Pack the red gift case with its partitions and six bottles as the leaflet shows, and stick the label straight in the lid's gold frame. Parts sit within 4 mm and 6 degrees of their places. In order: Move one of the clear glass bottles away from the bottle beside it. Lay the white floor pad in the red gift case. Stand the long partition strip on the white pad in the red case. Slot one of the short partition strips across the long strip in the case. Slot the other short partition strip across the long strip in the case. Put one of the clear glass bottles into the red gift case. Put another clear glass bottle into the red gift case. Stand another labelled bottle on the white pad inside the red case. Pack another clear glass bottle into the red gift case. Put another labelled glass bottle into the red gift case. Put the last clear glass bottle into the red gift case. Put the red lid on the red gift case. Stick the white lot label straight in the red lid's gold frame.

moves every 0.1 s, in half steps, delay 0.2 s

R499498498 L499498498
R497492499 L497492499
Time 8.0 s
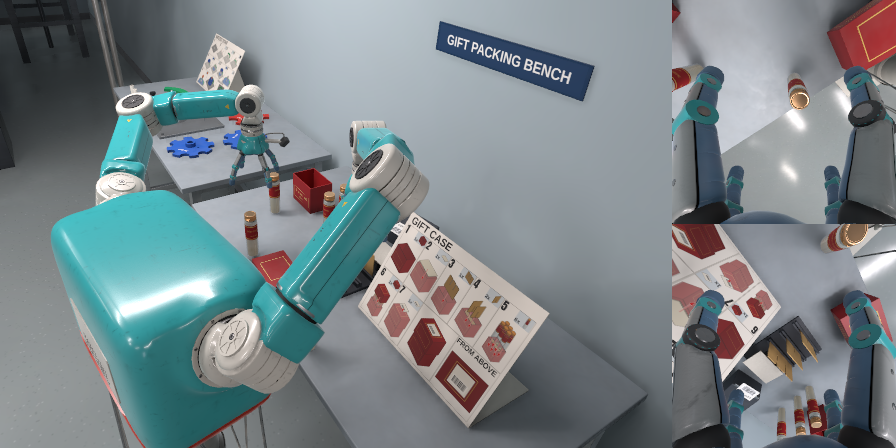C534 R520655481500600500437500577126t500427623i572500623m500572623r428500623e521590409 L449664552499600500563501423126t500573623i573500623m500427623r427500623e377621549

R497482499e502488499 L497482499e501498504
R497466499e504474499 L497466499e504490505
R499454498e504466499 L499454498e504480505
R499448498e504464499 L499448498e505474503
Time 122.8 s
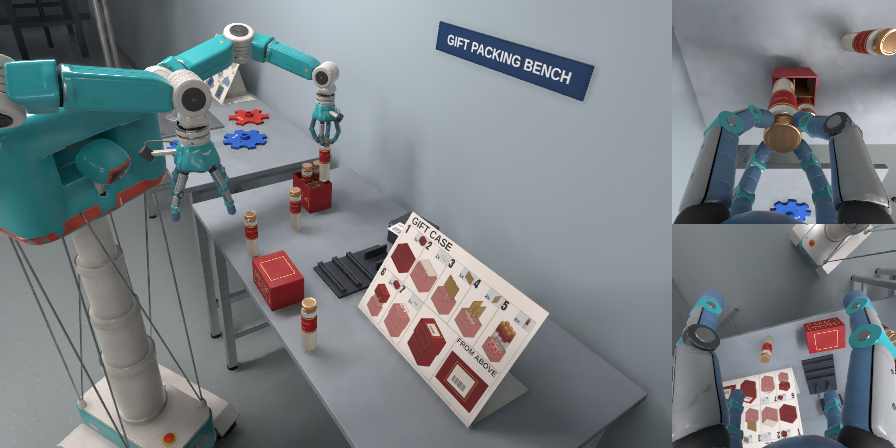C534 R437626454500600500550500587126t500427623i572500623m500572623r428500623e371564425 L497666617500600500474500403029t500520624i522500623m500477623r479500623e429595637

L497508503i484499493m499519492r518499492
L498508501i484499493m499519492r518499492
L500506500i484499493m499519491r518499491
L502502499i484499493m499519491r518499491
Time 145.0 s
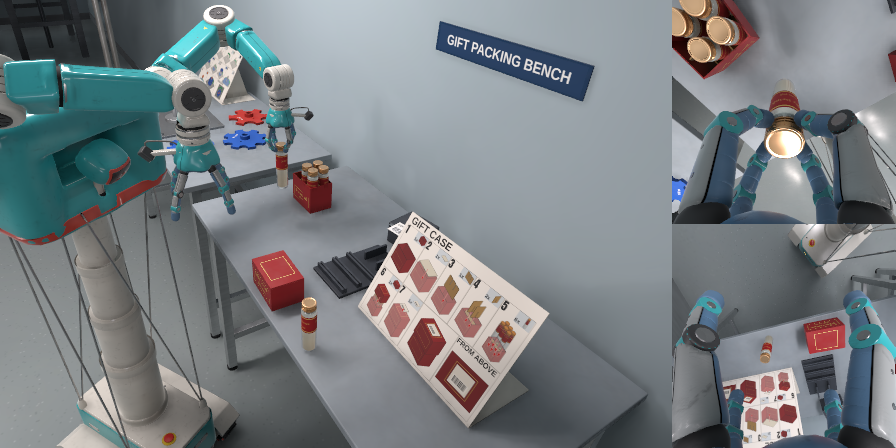C534 R437626454500600500550500587126t500427623i572500623m500572623r428500623e371564425 L466659598500600500569500427029t500522623i521500623m500479623r479500623e412582642

L537448595500466500500
L538448597502464499500
L538448597501466497500
L535450594499466498500
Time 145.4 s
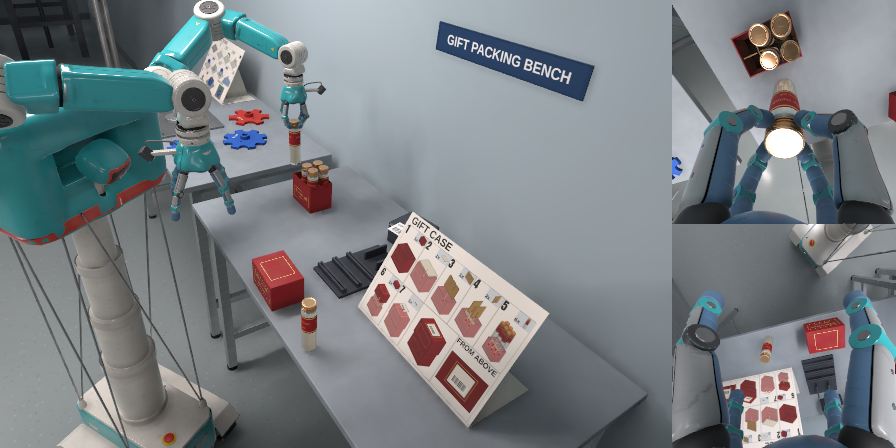C534 R437626455501600500550500587126t500427623i572500623m500572623r428500623e371564425 L475648619500600500585500448029t500522623i521500623m500479623r479500623e407580643

L531462581500470500500
L526482565502476499500
L517512545502482499500
L509538527500486500500
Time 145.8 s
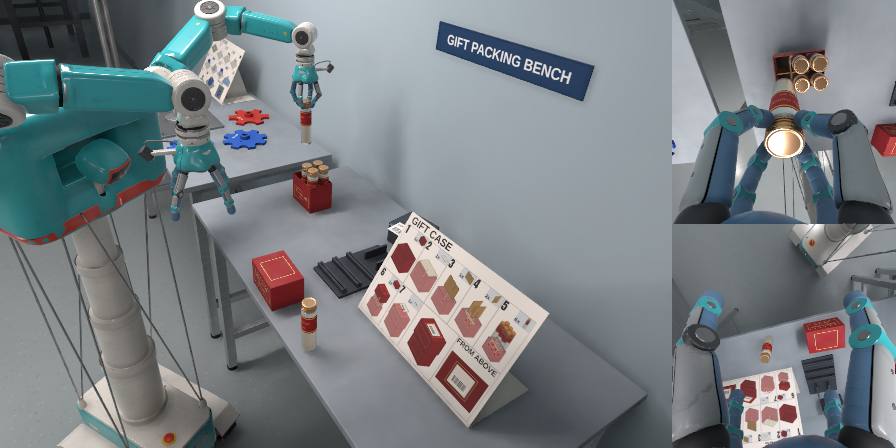C534 R437626455501600500550500587126t500427623i572500623m500572623r428500623e371564425 L481641635500600500594500466029t500522623i521500623m500479623r479500623e408580643

L505556509500492500500
L502562499502496499500
L503564495
L502562493
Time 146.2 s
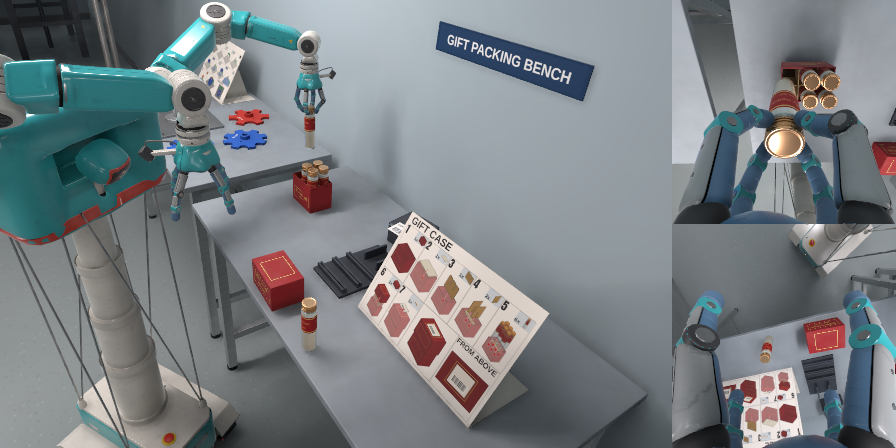C534 R437626455501600500550500587126t500427623i572500623m500572623r428500623e371564425 L484653639500600500597500475029t500522623i521500623m500479623r479500623e412583643

L503550495
L501538496
L499518498
hold
